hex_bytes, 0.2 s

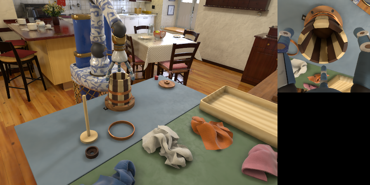R -91 413 930, 1 100 -1, 79 0 62, 142, tips 0 -81 146, 71 40 146, -71 41 147. Base. Camera 598, 2 49 87, 100 -4 0

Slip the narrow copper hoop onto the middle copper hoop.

80B804765800800800000800800800800800800800800800800800800
